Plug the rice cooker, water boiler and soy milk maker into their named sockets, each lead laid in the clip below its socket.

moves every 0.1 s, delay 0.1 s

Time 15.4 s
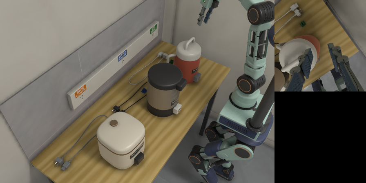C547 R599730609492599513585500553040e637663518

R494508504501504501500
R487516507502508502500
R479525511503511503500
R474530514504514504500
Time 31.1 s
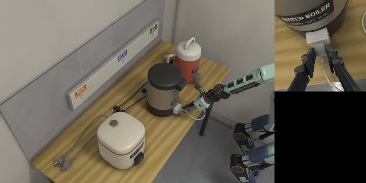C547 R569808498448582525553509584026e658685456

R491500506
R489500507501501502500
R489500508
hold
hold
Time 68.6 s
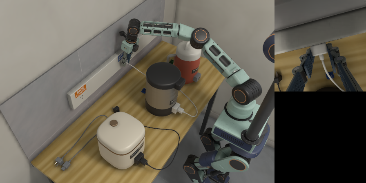C547 R482779569482598513557499582032e580716543

hold
R487501510503499505500
R485501511
R484500511502500504500
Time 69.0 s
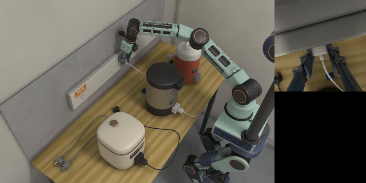C547 R482779570482597513557499582032e580716543

R484500511502501503500
R485500511502500504500
R485500511503499505500
hold
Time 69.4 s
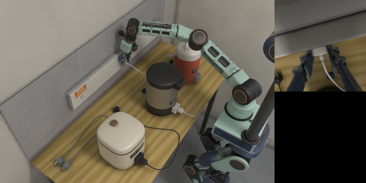C547 R481779570483598512557500582032e578717542

hold
R490500507503500504500
R494500504502500503500
R498500501501500501500
R500499499
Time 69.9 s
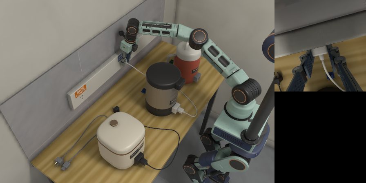C547 R481779570483598513557499582032e579716543

R501499499500500500500
hold
hold
R500500499500500500514
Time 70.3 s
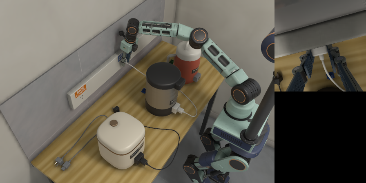C547 R481779570483598513557499582032e580715543

R500500500
hold
R500498500
R501489499
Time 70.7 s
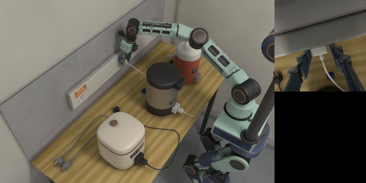C547 R481779570483598513557499582047e579715543

R504479497
R512475497498496499500e509491502
R521480497497491497479e514493508
R526495499495487496500
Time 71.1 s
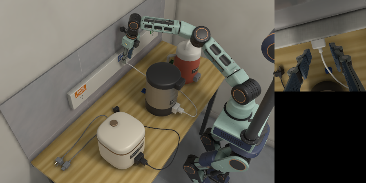C547 R485770569483598510554500584047e581712542

R528508500494484495500
R527516502494483494500
R526517503494483494500
R525517503494483494500
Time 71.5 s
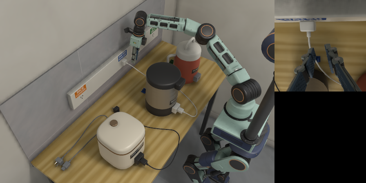C547 R497774569490599499533504594026e589712548

R525517504494483494500
R524517504494483493500
R524517504495484493500
R523517505496483493500
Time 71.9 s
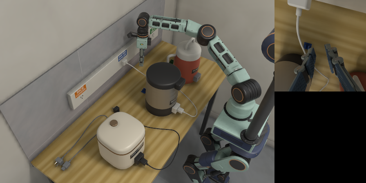C547 R507781571500599489508511599026e592717553

R522516506497483492500
R519515506497485492500e492514501
R514512506498487493500e491513499
R511509505499489494500
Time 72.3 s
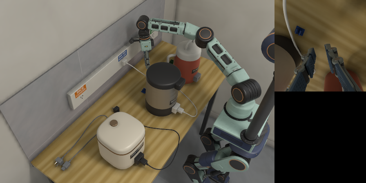C547 R516788573514598486486516598026e590721554

R507506503500493496500
R503503502500497498500
R501501501
hold
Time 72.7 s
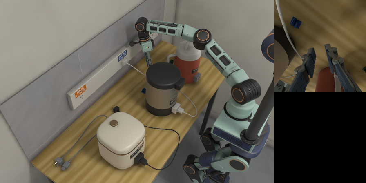C547 R519790575520597487478518596026e588724553

hold
R503501493499501499500
R506502485498502498500
R509503477496504497500
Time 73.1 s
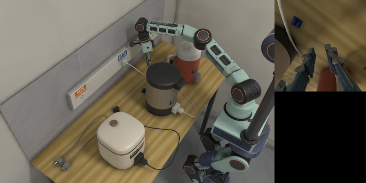C547 R520790573521597486479519596026e588724554

R509504472493504496500
R509504474492504495500
R507503478492503495500
R504503484493501496500
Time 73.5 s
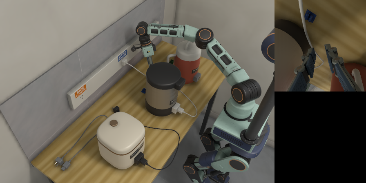C547 R524792562525594476486528595026e591724555

R501502488495500497500e492501496
R499501494498500498500
hold
R500500500
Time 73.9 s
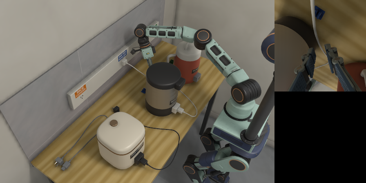C547 R524792558529591471488534593026e589725554

hold
hold
R501505498501502499500
R502510496503504498500
R503513496504504498500
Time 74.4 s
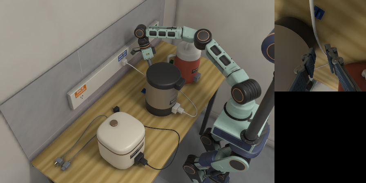C547 R524794557529591471490533594026e589725554

R503512496505504497500
R502511496504504498500
R502509496503504498500
hold
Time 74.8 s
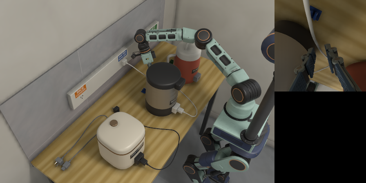C547 R525799555531592475497527596026e590724554

R500501499
hold
R500500500500500500474
hold
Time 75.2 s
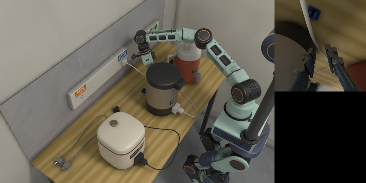C547 R526799555531592475498526596026e590724554

hold
hold
hold
hold
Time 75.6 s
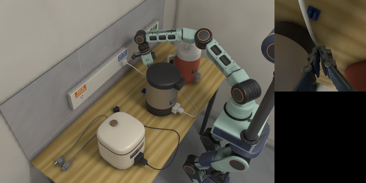C547 R526800555531592476498526596004e590724554

hold
hold
hold
hold
R497501500501503501500
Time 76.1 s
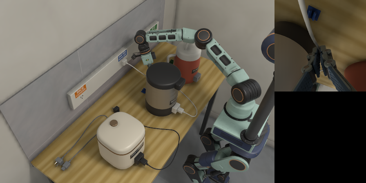C547 R526800555531592476498526596003e590724554

R494503500502507501500
R492504500504512501500
R489504500505515501500
R489504500505515501500e500501501
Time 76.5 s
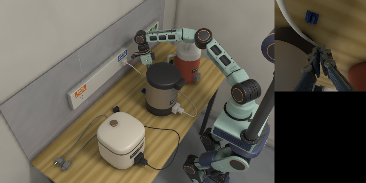C547 R524801555528593475508523597003e590723554

R488505500505516501500
R488506501505516501500
R488505500505516501500
R489505500505516501500
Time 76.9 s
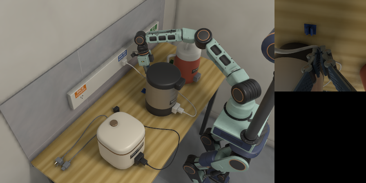C547 R519803555521595477530516594003e589723554

R489504500505515501500
R489504500505515501500
R489505500504515501500
R489505500504515501500
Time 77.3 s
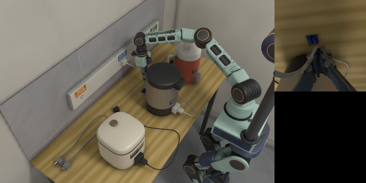C547 R514805555515597480552509585003e589722553

R489505500504515501500e499500499
R490504500505514501500
R490504500505514501500
R490504500504514501500
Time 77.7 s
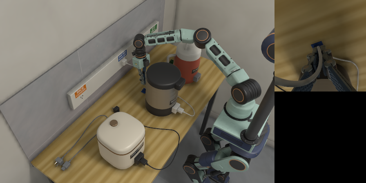C547 R509807555510598483569505572003e588721552

R490504500504513501500
R493503500503510501500
R495502500502507501500
hold
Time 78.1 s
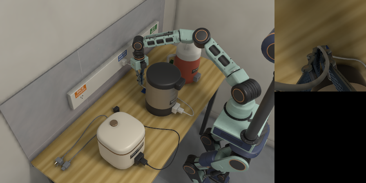C547 R505809555506599488582502558003e586720550

R499500500
R500500500500500500500
hold
R500501499
R500507497499502501500
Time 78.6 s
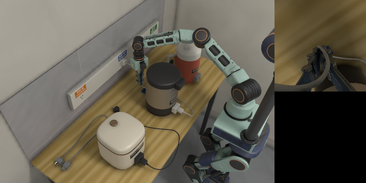C547 R505809555505599488583502555003e586719550

R500514495499503502500
R501517498
R502515501501501499500e498509503
R502513502501500498500
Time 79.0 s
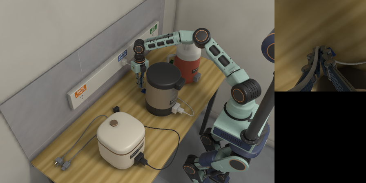C547 R505815554504599487585504553003e587720551

R501511501
R498506502500498500500
R496502503500495500500
R495501503500494499500
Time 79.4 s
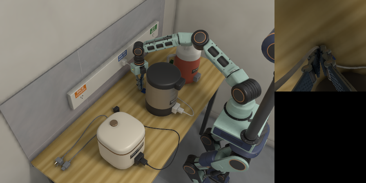C547 R505818554505599488584502555003e585724551

R496501502501495499500
R500501500501495500500
R503500498500495500500
R504500497500495500500
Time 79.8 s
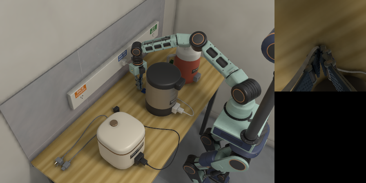C547 R504818555507599489579501561003e583725550

R503500497500495500500
R502500498
hold
hold
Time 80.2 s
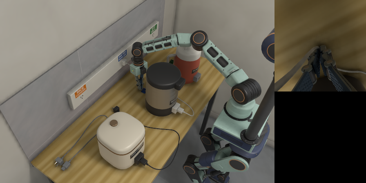C547 R505818554508599490576501566003e584724551

hold
R500500504502500498500
R500498507503500496500
R498493506
R498489503501500499527
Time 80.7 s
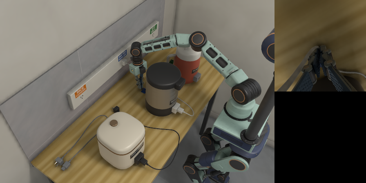C547 R505818555511599492576497565003e582725549

R500491501
hold
hold
hold
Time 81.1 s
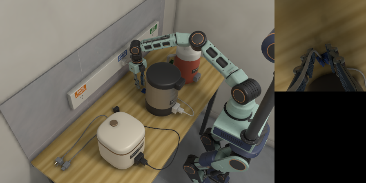C547 R505815556511599492576497565030e582723548

hold
R500499500
R500492500
R500483500
R502477497497500498500
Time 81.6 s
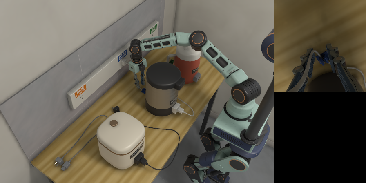C547 R505812556511599492576497565030e582723548

R506475494495500495500e497500497
R507479493493500494500
R508483492493500494500
R506488493494500494500
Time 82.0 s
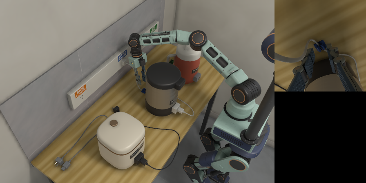C547 R507803554517597485575497566030e581722547

R504492495496500496500
R503497498497500498500
hold
hold
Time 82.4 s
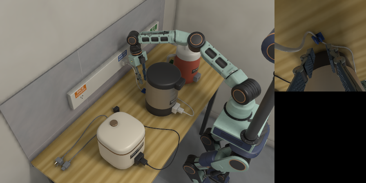C547 R509800552522595479575497566030e579723546

hold
R506492497
R513483494
R520474491
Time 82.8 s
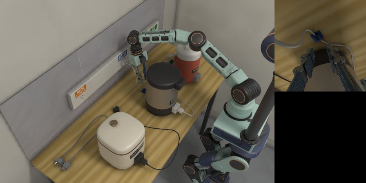C547 R511798551522595479575497566030e580722546

R520472489500498500517
R505479486501492501500
R487490484501486502500e489499491
R477499484501483502500e477509489
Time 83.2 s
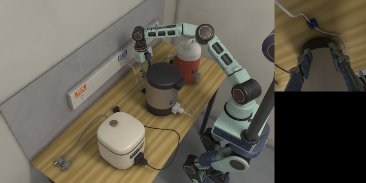C547 R515788546522596482570497572048e587711547

R475502486501482502500
R476502485501482502500
R477503485502482502500
R477504485502482503500
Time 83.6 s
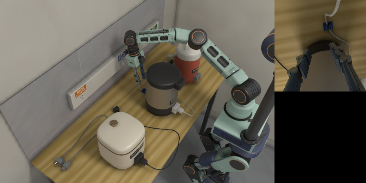C547 R505788539523597490548498588047e578715541

R478504485501483503500
R480505486500483503500
R481506487500483504500
R481506487500482504500
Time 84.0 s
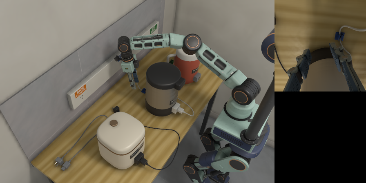C547 R495790533521598497524498597047e570718534

R481507487501482504500e490507491
R481509487500482504500e491509493
R482509488499483504500
R482509489499483504500
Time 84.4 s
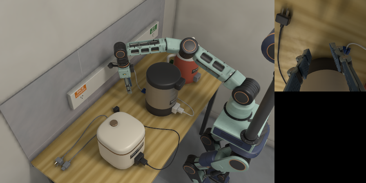C547 R487794527515599501497499600047e565721530

R483510488500483505500
R484511488499483505500
R485510488498483504500
R485510489498484504500
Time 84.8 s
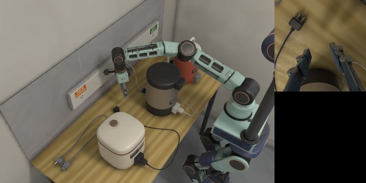C547 R480798522508600503471500596047e563723527

R487509491499486504500
R491506493499490503500
R494504494499493502500
R497502498
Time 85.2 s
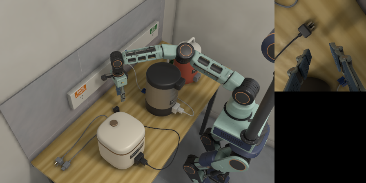C547 R475801518504600502454500589047e561726525

R499501500500499500500
hold
hold
hold
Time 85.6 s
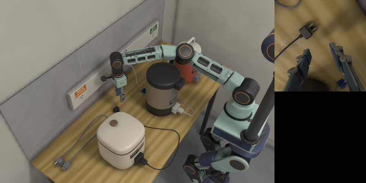C547 R475802518503600502452500588047e560726525

B500501500
B500504500
B500508500
B500512500
B499515500
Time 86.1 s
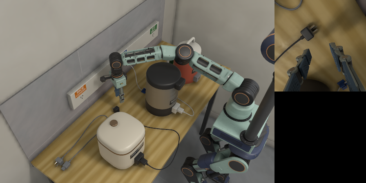C547 R474802516503600502452500588047e559726524

B499517500
B500520501
B500523501
B500526500
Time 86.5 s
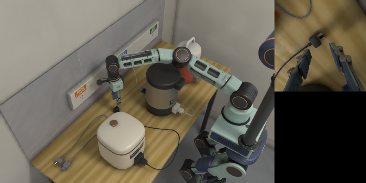C547 R469802509503600502452500588047e555726517

B500529500
B500531500
B500532501
B500534501
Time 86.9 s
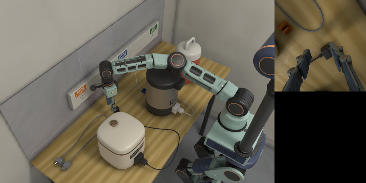C547 R462802499503600502452500588047e548726507

B500536500
B499538500
B499538501
B500538501
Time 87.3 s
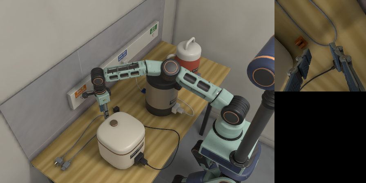C547 R453802485503600502452500587047e539726494

B500538500
B500540500
B499540501
B500538501
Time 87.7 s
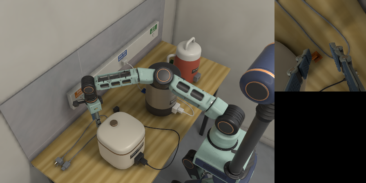C547 R443802471503600502451500587047e530726480

B500538500
B500537500
B499536501
B499533501
